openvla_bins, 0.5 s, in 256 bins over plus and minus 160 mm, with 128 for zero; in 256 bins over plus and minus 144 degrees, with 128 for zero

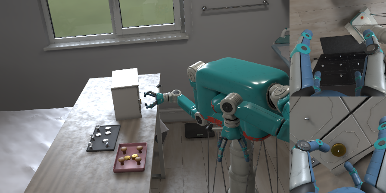R -2 25 2335, -99 12 -1, 9 87 49, 46, tips 0 -30 112, 95 0 109, 0 30 112, -95 0 109. L 352 221 1412, 12 91 40, -57 -26 78, 126, tips 0 73 123, 73 0 123, 0 -73 123, -73 0 123. Base. Camera 1065, -11 -91 -41

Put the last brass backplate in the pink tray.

111 132 129 128 128 128 96 128 127 127 128 128 129 128 129 128 129 128 128 128 128 128 128 128 128 255 128 128 128 128 128 128 128 128 128 128 128 128 128 128 128
